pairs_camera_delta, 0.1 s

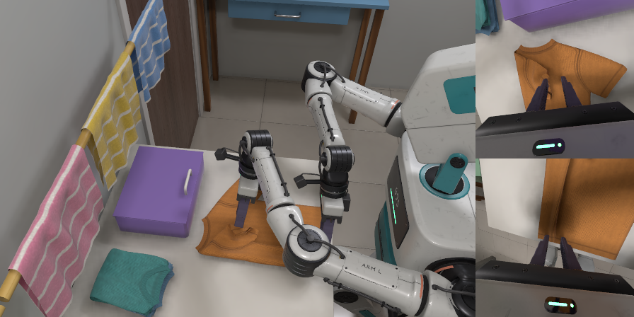R 226 229 1167, -4 88 47, 12 -46 88, 30. L 7 163 1227, -16 78 61, 10 -60 79, 34. Base. Camera 1054, 0 -67 -74

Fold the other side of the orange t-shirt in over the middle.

R: position x=+2 y=-12 z=+10 rotation rx=+4.5 ry=+0.3 rz=-0.3 | L: position x=+4 y=-11 z=+7 rotation rx=+3.3 ry=+0.7 rz=+0.1 | base forward=+0 left=+0 turn_left=+0.0
